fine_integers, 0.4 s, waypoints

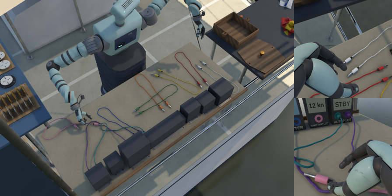R 430 -517 41, 50 50 -71, 71 -71 0, 18, tips 13 18 104, 13 61 105, 5 37 62. L 438 417 221, 56 -66 -50, -18 -68 71, 18, tips 13 -18 104, 13 -61 105, 5 -36 62. Base. Camera 1362 -689 1628, -45 30 -84, 60 80 -3
43034,-51741,4121,-24579,-10247,-10179,1822,1271,1794,10418,1282,6102,10502,527,3651,6230,43769,41711,22110,21915,958,7761,1783,1280,-1813,10433,1294,-6087,10517,528,-3625,6239,0,0,0

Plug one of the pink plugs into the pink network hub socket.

44863,-50344,1940,-24209,-10774,-10012,1026,1280,2354,10418,1282,5402,10502,524,3687,6200,43836,41680,22090,21928,958,7752,1826,1278,-1826,10434,1292,-6068,10513,526,-3633,6258,3,-11,1
